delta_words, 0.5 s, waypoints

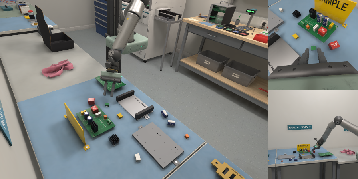R -101 576 729, -9 73 -68, -99 -2 12, 27. Base. Camera 1485, 4 59 81, 100 -7 0

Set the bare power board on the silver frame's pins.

R right 11 up 24 away 134 tipaway 23 cw 5 tipleft 25 close 12
